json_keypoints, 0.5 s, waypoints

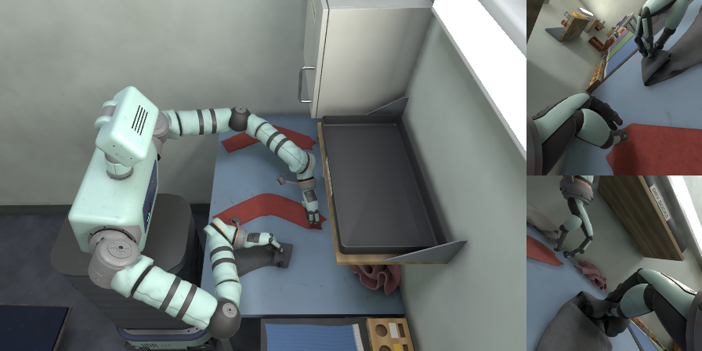R 510 -86 45, 65 -14 -75, 73 -15 66, 0, tips 7 32 105, 18 40 105, 2 47 107. L 623 31 36, 5 -13 -99, -33 93 -14, 9, tips 13 -29 104, 18 -50 105, 3 -50 105. Base. Camera 485 -621 1072, -2 63 -77, 100 0 -2
{"right": {"points": [432.0, -69.0, 134.3, 502.7, -84.2, 38.1, 517.3, -87.3, 51.3], "thumb": [6.7, 32.3, 104.9], "index": [17.8, 40.0, 104.8], "middle": [1.7, 46.8, 107.2]}, "left": {"points": [616.8, 47.1, 154.8, 618.1, 44.6, 33.9, 627.5, 17.9, 38.0], "thumb": [12.5, -28.6, 104.3], "index": [17.7, -49.7, 104.8], "middle": [3.2, -49.9, 105.1]}, "base": [0.0, 0.0, 0.000]}

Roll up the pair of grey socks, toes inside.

{"right": {"points": [414.9, -65.0, 127.7, 486.7, -78.4, 32.0, 501.3, -81.1, 45.4], "thumb": [18.7, 72.1, 81.2], "index": [14.9, 16.1, 90.4], "middle": [4.6, 29.5, 97.6]}, "left": {"points": [617.5, 46.9, 154.2, 618.8, 44.6, 33.4, 628.3, 17.5, 37.5], "thumb": [12.6, -28.4, 104.4], "index": [17.7, -50.7, 105.3]}, "base": [0.2, -0.7, 0.000]}
